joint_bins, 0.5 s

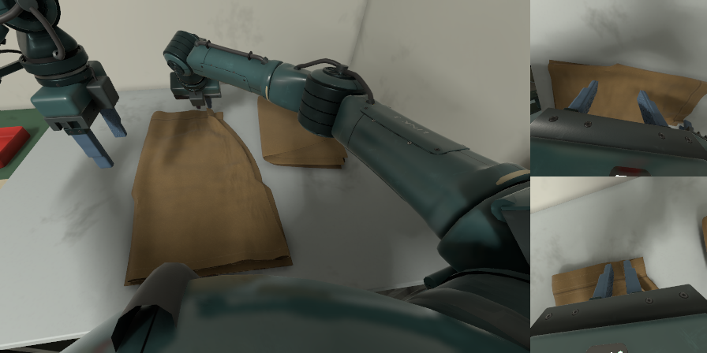R joints 83 3 -79 44 51 -72 58, 711 -67 869, 54 -11 -84, -22 -97 -2, 20. L joints 97 30 -83 90 -84 100 -42, 485 118 956, 0 0 -100, 97 -23 0, 70. Torso joints 298. Base. Head -20 49. Camera 103 -27 1223, 62 -23 -75, -34 -94 0

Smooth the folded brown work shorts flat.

122 125 127 123 124 135 129 46 128 128 128 128 128 128 128 163 128 128 128 128 128 128
